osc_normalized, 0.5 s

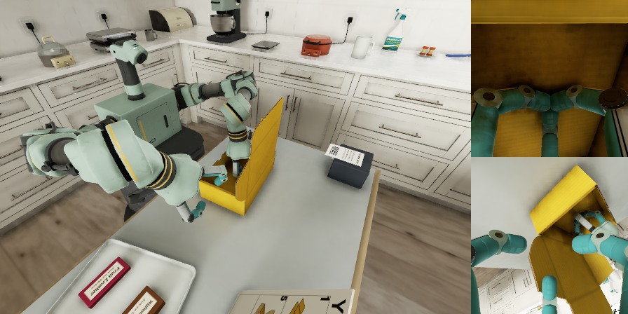R 580 -249 188, 4 59 -81, -32 77 54, 54, tips 0 -35 136, 30 18 136, -30 18 137. L 547 -13 14, 20 -5 -98, 81 57 13, 0, tips 0 8 130, 6 -3 130, -6 -3 132. Base. Camera 812 -484 555, -41 64 -64, 84 54 -1

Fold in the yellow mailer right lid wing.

[0.191, 0.160, 0.119, 0.442, -0.336, 0.132, 0.23, 0.000, 0.000, 0.000, 0.000, 0.000, 0.000, 0.000, 0.000, 0.000, 0.000, 0.000, 0.000, 0.000, 0.000, 0.000, 0.99, 0.000, 0.000, 0.000, 0.000, 0.000, 0.000, 0.000, 0.000, 0.000, 0.000, 0.000, 0.000]
